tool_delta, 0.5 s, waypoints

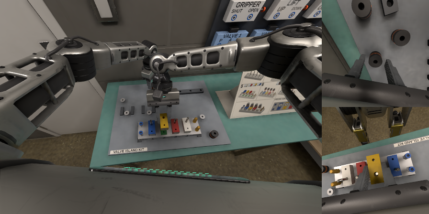R 12 386 188, 5 85 -52, -100 1 -9, 29. L -53 466 464, 0 100 0, -43 0 -90, 48. Base. Head 4 57. Camera 1330, 0 84 54, 100 0 0

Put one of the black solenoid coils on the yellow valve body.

R476500539500500500471 L500500510500500500460 B500500500
